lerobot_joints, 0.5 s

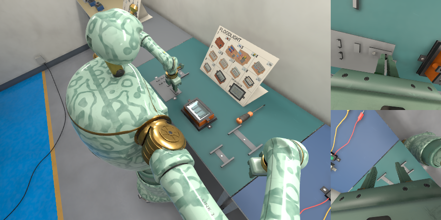R joints 60 99 -63 129 117 -95 3, 307 -428 190, 0 0 -100, -84 54 0, 52. L joints 86 53 -115 124 87 -79 100, 350 230 44, 1 0 -100, 1 -100 0, 8. Torso joints 346. Base. Camera 36 -443 855, 17 57 -81, 84 -51 -18
{"right_j1.pos": 60.4, "right_j2.pos": 99.0, "right_j3.pos": -63.0, "right_j4.pos": 129.4, "right_j5.pos": 117.3, "right_j6.pos": -95.2, "right_j7.pos": 3.1, "right_grip.pos": 47, "left_j1.pos": 86.4, "left_j2.pos": 53.4, "left_j3.pos": -114.9, "left_j4.pos": 123.7, "left_j5.pos": 86.9, "left_j6.pos": -78.9, "left_j7.pos": 99.9, "left_grip.pos": 7, "t1.pos": 345.9, "forward.pos": 0.0, "left.pos": 0.0, "turn_left.pos": 0.0}

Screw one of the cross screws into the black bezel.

{"right_j1.pos": 60.4, "right_j2.pos": 99.0, "right_j3.pos": -63.0, "right_j4.pos": 129.4, "right_j5.pos": 117.3, "right_j6.pos": -95.1, "right_j7.pos": 3.1, "right_grip.pos": 47, "left_j1.pos": 95.7, "left_j2.pos": 45.0, "left_j3.pos": -112.4, "left_j4.pos": 127.8, "left_j5.pos": 99.2, "left_j6.pos": -86.0, "left_j7.pos": 129.1, "left_grip.pos": 5, "t1.pos": 345.9, "forward.pos": 0.0, "left.pos": 0.0, "turn_left.pos": 0.0}
